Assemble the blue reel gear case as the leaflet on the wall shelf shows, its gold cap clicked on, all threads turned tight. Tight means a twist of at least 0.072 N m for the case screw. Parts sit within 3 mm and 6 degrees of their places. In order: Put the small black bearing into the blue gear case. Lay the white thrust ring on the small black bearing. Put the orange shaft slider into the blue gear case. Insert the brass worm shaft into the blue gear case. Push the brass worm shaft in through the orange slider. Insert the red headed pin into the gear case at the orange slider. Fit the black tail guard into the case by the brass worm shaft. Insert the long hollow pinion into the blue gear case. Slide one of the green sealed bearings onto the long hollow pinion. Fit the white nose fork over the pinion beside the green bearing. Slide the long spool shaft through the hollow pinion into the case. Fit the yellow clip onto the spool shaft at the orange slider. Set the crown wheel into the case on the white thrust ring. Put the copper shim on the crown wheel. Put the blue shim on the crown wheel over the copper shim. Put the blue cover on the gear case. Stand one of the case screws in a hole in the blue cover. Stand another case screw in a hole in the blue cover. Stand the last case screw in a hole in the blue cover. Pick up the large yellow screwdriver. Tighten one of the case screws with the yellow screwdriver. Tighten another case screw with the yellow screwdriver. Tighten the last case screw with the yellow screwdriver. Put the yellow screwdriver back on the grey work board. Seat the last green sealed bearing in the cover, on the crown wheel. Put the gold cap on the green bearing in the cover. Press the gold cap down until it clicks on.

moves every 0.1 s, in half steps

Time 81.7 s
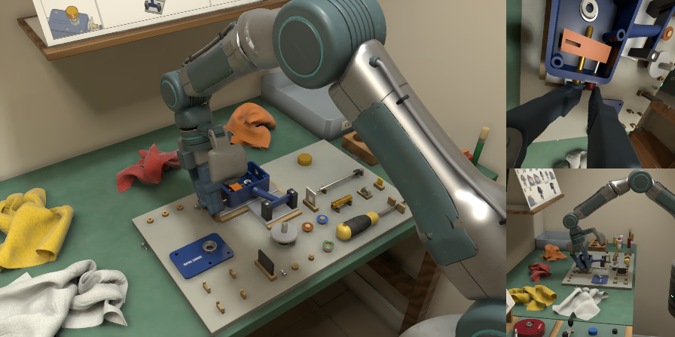C537 R479664427519594472553466422015e521553384

R499498497500500500497
R494498491
R490498489500500500495
R490498489
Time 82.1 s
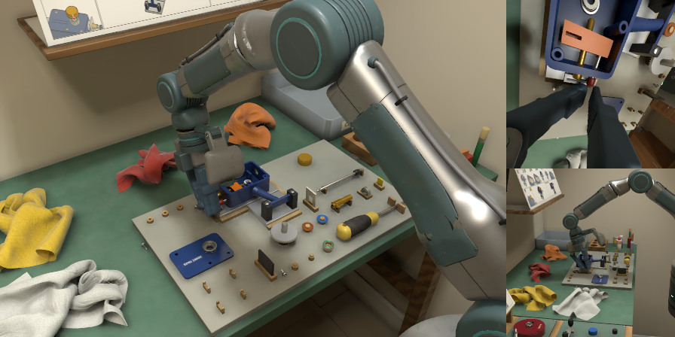C537 R478664425519594472553466422008e520553384

R494498491
R498498492
hold
R502496497
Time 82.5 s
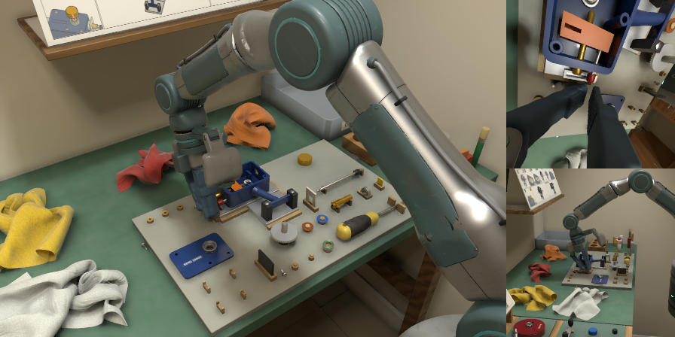C537 R477664424519594472553466422008e520553383

R502496497500500500503
R502498497500500500503
R501498498500500500503
R503498499500500500497
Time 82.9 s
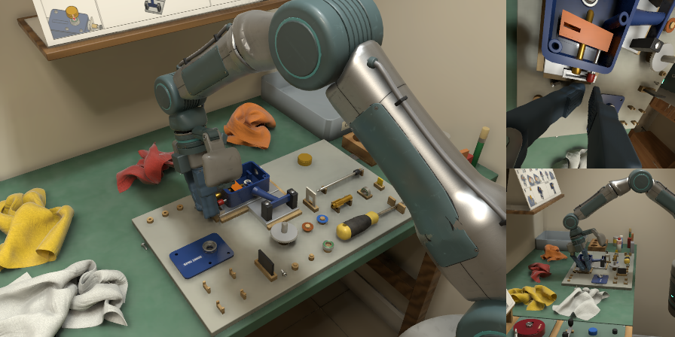C537 R477664424519594472553466422011e520553383

hold
hold
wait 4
R504498500
R506498501
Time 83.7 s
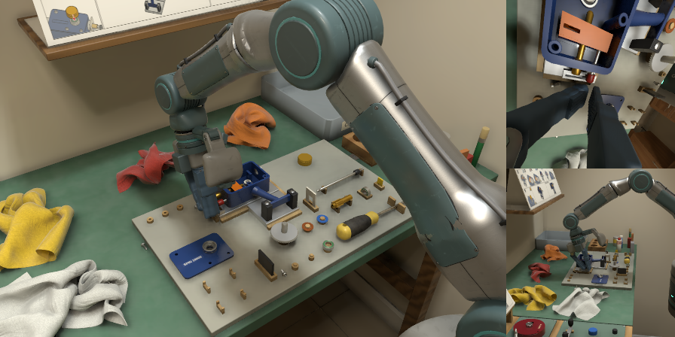C537 R477664424519594472553466422006e520553383

R506498501
R506496501
R506496501
R508498503
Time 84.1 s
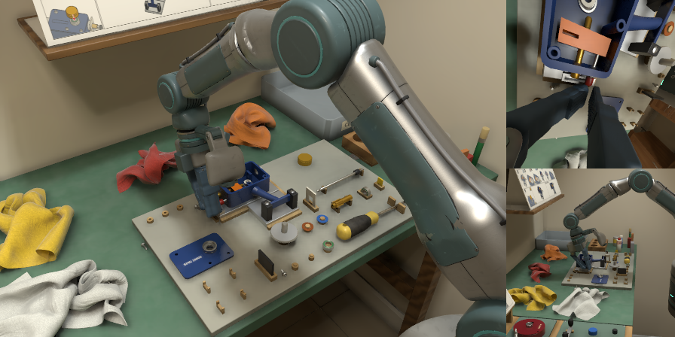C537 R478664425519594472553466422006e521552383

R508498503
R505498503
R505498503
R506498501
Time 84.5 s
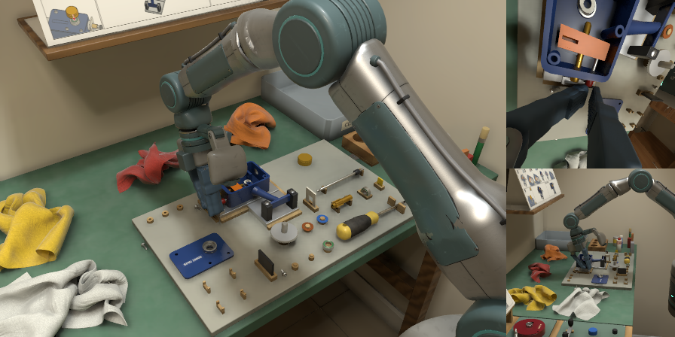C537 R479664426519594472553466422006e521552384

R506498501
R504496500
R504498500
R504498500
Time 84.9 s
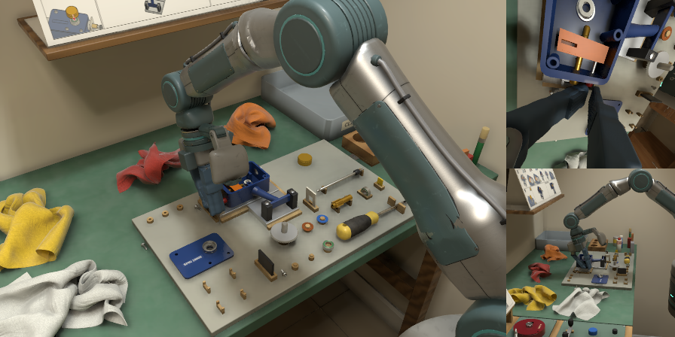C537 R480664426519594471553466422006e521552384

R506498501
hold
R501498498
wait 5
R501496498
R498494496
